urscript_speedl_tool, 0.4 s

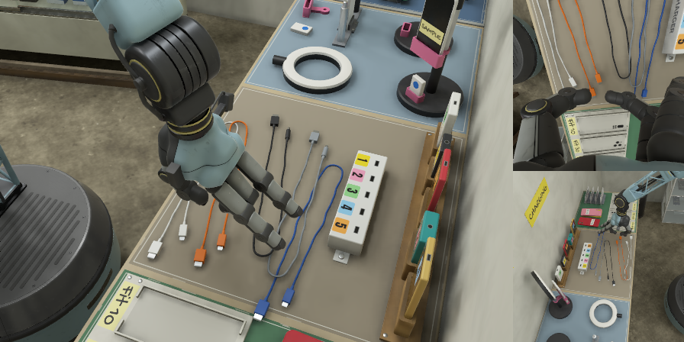R -69 624 509, 10 99 5, 89 -7 -45, 21, tips 0 -24 158, 30 122 159, 0 21 160, -30 122 159. Camera 721, 0 73 68, 100 1 0

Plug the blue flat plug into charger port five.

speedl(in_tool([-0.076, 0.101, 0.044, -0.05, -0.34, -0.03]), a=5)
rq_move(219)
set_thumb([0.000, 0.000, 0.000])
set_index([0.000, 0.001, -0.002])
set_middle([0.000, 0.000, 0.000])
set_ring([0.000, 0.001, -0.002])
